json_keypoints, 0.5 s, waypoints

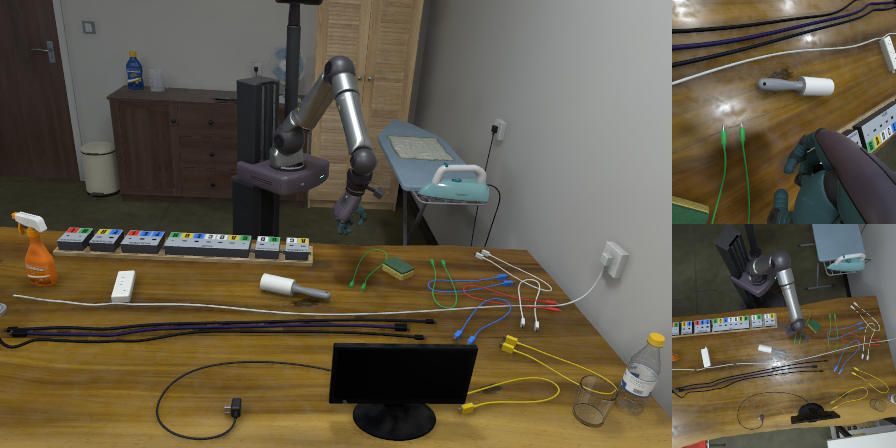R 481 -172 936, 6 55 -83, -40 -75 -52, 9, tips 17 29 107, 18 64 108, 6 43 74, -10 40 66, -21 39 60. Base. Camera 1215 -1425 1647, -49 76 -43, 82 57 7
{"arm": {"points": [473.4, -237.8, 1036.1, 486.6, -160.8, 943.9, 474.8, -182.8, 928.5], "thumb": [17.4, 29.3, 106.6], "index": [17.6, 64.1, 107.6], "middle": [6.0, 43.1, 74.3], "ring": [-9.9, 40.3, 66.1], "little": [-21.4, 39.1, 59.8]}, "base": [0.0, 0.0, 0.000]}

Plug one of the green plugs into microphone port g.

{"arm": {"points": [481.9, -178.7, 987.9, 506.5, -156.4, 871.7, 482.6, -172.6, 867.2], "thumb": [17.4, 29.2, 106.7], "index": [17.4, 64.3, 107.6], "middle": [6.0, 43.1, 74.4], "ring": [-10.0, 40.6, 66.2], "little": [-21.1, 39.8, 59.3]}}
